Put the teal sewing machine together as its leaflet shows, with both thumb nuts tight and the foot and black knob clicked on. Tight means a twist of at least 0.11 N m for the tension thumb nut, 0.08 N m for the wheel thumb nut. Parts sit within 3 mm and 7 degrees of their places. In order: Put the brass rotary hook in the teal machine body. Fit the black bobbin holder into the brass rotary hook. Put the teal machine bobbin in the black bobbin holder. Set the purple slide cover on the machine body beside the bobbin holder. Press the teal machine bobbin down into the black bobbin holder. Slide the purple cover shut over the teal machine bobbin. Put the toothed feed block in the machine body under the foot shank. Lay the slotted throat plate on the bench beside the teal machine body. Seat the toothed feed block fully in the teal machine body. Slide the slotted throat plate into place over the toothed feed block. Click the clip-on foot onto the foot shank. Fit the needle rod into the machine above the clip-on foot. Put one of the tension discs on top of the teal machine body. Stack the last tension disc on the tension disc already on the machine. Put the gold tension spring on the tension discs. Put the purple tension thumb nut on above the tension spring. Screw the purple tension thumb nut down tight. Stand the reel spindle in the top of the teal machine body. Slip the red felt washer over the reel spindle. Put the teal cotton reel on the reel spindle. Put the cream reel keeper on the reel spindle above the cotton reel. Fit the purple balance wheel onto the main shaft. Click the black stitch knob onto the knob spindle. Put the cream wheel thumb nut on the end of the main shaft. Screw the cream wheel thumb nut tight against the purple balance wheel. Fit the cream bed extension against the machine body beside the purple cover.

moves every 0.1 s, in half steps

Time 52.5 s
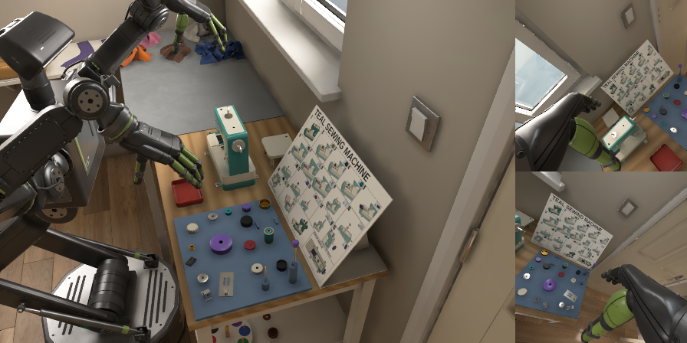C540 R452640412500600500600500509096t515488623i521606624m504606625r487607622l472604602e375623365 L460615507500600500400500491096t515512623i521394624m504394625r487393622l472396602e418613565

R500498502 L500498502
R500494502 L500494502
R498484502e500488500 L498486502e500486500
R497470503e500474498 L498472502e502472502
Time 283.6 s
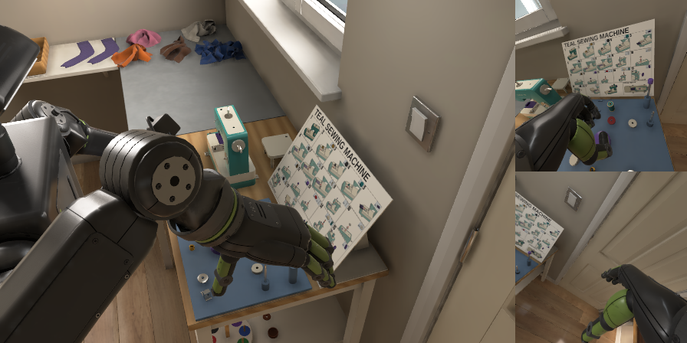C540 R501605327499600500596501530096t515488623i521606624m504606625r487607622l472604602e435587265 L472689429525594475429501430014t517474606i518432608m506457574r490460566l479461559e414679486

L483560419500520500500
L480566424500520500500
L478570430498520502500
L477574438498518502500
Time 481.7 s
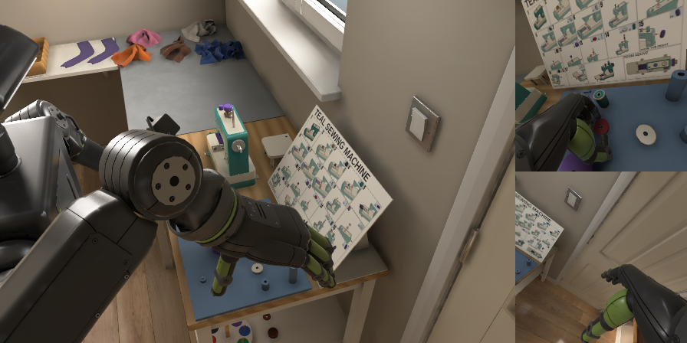C540 R501605327499600500596501530096t515488623i521606624m504606625r487607622l472604602e435587265 L491728442520596481432500427017t516477607i518434608m506456574r490460566l479461559e402690479

Lt501496500i500505500
Lt501496500i500501500
Lt500499499i500502499
L498500500t500495498i501506497m500500498r500500498l500499499
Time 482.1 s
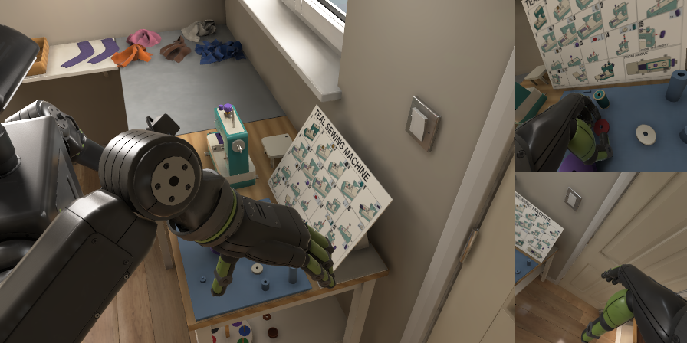C540 R501605327499600500596501530096t515488623i521606624m504606625r487607622l472604602e435587265 L491728442520596481432500427015t517475607i517434608m506456574r490460566l479461559e402690479

Lt500492496i501509495m500500497r500500497l501500497
Lt501491496i502510495m500500497
Lt501490496i502511495m500500497r500500497l501499497
Lm500500497r500500497l501500497
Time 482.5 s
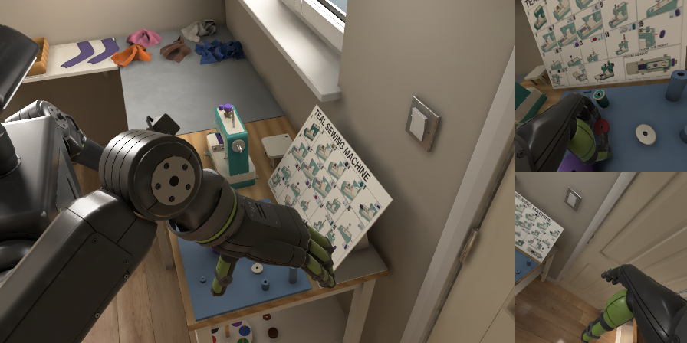C540 R501605327499600500596501530096t515488623i521606624m504606625r487607622l472604602e435587265 L491728442520596481432500427015t517475607i517434608m506456570r491460562l479460556e402690479

Lm500500497
Lm500500497r500500497l500500498
hold
L500496502m500500497r499499497l500500498e505494505
L498480502
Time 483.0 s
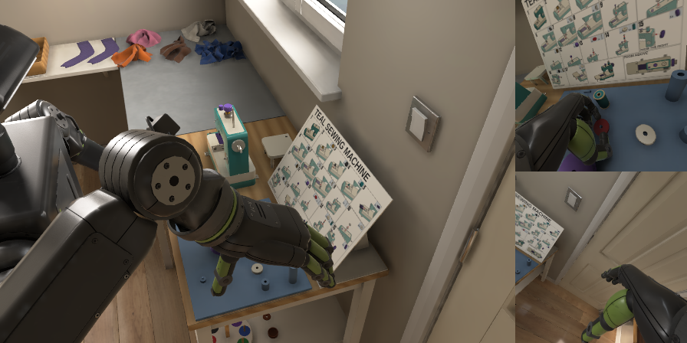C540 R501605327499600500596501530096t515488623i521606624m504606625r487607622l472604602e435587265 L491728442520596481432500427015t517475607i517434608m506456566r491460559l479460553e403690479

L497458505500502500500m500500497l500499498
L496434520500510500500
L492418537500520500500t500490496m500499498r500499499
L489414553500526500500e485444568
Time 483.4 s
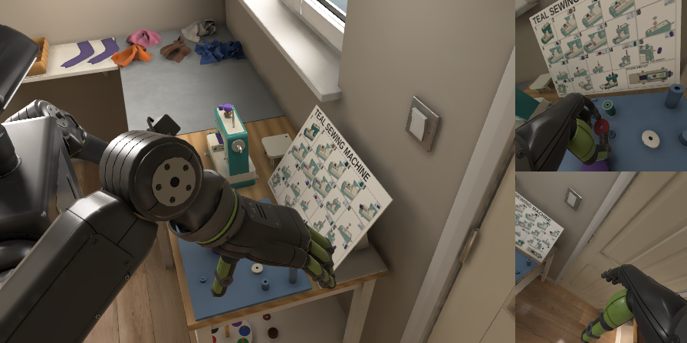C540 R501605327499600500596501530096t515488623i521606624m504606625r487607622l472604602e435587265 L491717444519596480428500430015t517475607i517434608m506456564r490459557l479459552e403685485

L484416564500528500500r500499499l500499499
L483420570500530500500
L484424572498530500500
L484426574498528500500r500499499
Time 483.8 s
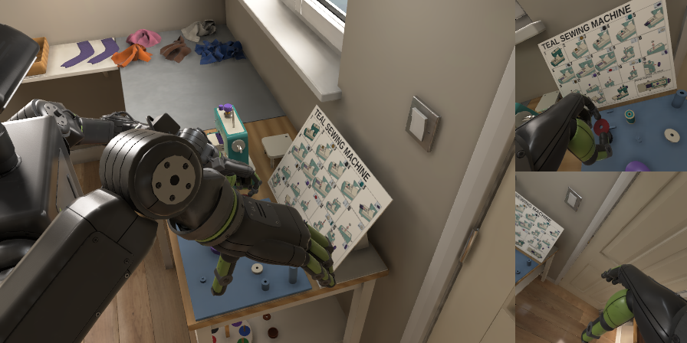C540 R501605327499600500596501530096t515488623i521606624m504606625r487607622l472604602e435587265 L487698460513596477414500450015t517475607i517434608m506455563r490458556l478458551e396670500

L484426574500528500500
L484428576500528500500
L483428578500528500500
L483430578500528500500
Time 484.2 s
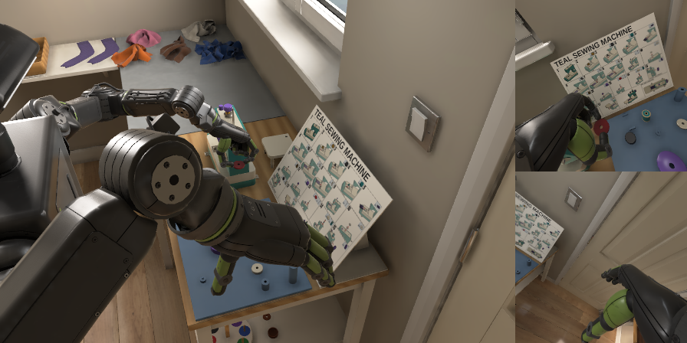C540 R501605327499600500596501530096t515488623i521606624m504606625r487607622l472604602e435587265 L483683477508597475405500469015t517475607i517434608m506455563r490457556l478458551e386654510

L483430578498530500500
L484432576498530500500
L483434578500530500500
L485438581500532502500
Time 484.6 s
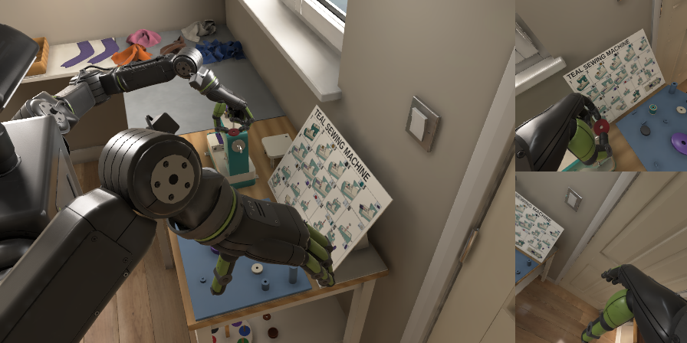C540 R500604327499600500596501530096t515488623i521606624m504606625r487607622l472604602e435587265 L481670492504596474401500488015t517475607i517434608m506455563r490457556l478458551e382645513

L486442583500534502500
L491458578500536500500
L495480569502534500500
L501506545502524500500
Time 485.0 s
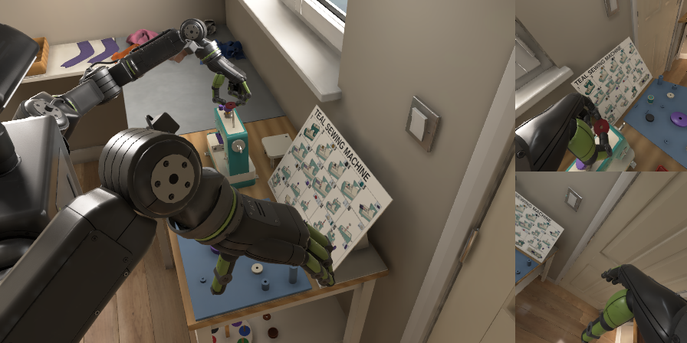C540 R501604328499600500596501530096t515488623i521606624m504606625r487607622l472604602e435587265 L478659512496596474401500516015t517475607i517434608m506455563r490457556l478458551e391644513

L503522523502512500500
L502518509502506500500
hold
hold
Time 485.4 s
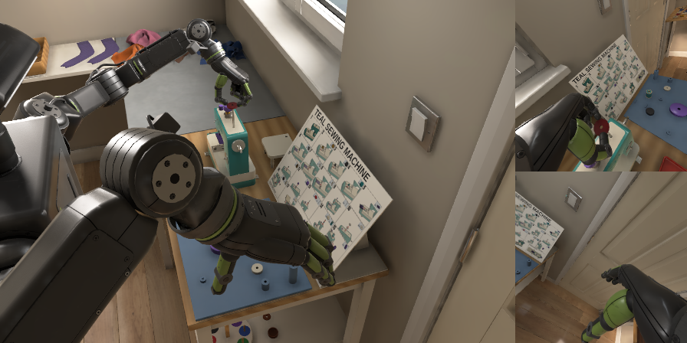C540 R501605328499600500596501530096t515488623i521606624m504606625r487607622l472604602e435587265 L479663515494596474402499522015t517475607i517434608m506455563r490457556l478458551e394645512

hold
hold
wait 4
L499496496
hold
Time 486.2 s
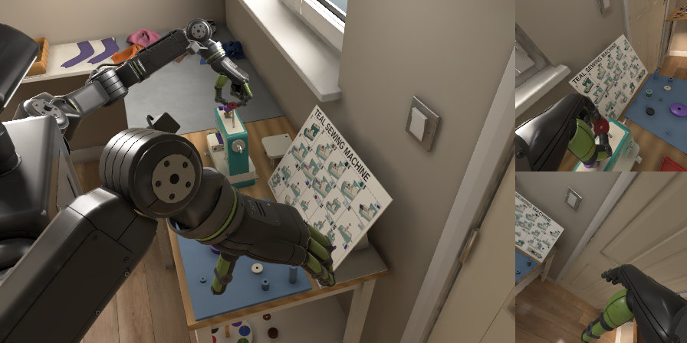C540 R501604328499600500596501530096t515488623i521606624m504606625r487607622l472604602e435587265 L479663515494597475402499522015t517475607i517434608m506455563r490457556l478458551e394645512

hold
hold
L498500500
L498504500
L500506498498500500500
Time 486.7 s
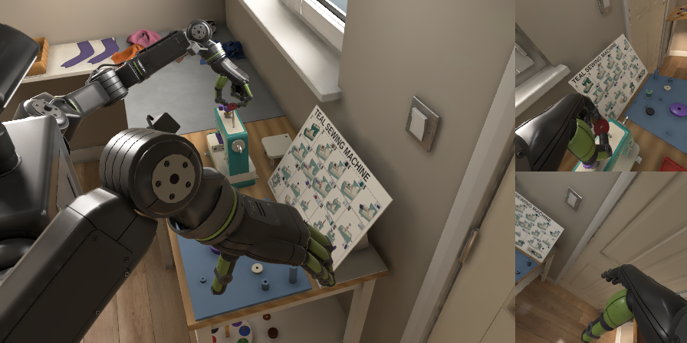C540 R501605328499600500596501530096t515488623i521606624m504606625r487607622l472604602e435587265 L479663515494597475402499522015t517475607i517434608m506455563r490457556l478458551e394645512

L500504498
L498502500
L498502500
hold
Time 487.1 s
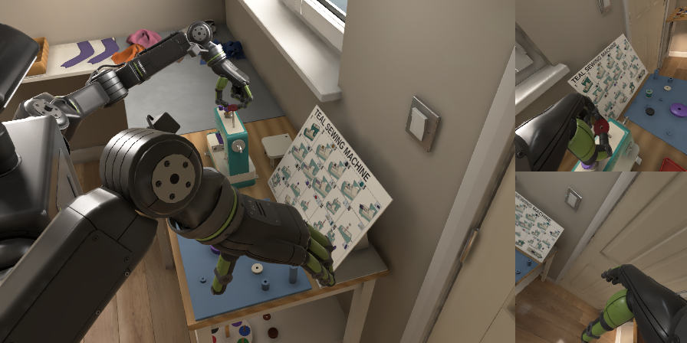C540 R501604328499600500596501530096t515488623i521606624m504606625r487607622l472604602e435587265 L479665515494596474402500522015t517475607i517434608m506455563r490457556l478458551e393645512

L498502498
hold
L496502499
hold
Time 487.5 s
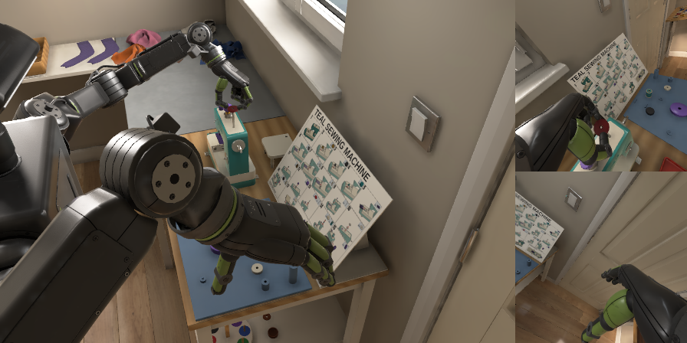C540 R501605328499600500596501530096t515488623i521606624m504606625r487607622l472604602e435587265 L479666515494596474402500522015t517475607i517434608m506455563r490457556l478458551e393646512

L498500498
L498500498
L498502498
L498504500
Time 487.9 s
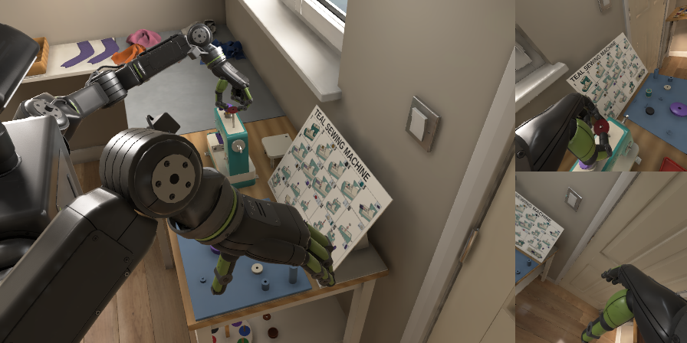C540 R501605328499600500596501530096t515488623i521606624m504606625r487607622l472604602e435587265 L479666515494596474402500522015t517475607i517434608m506455563r490457556l478458551e393646512

L498506500
L498508500
L498508500
L498508498t500490495i502511496
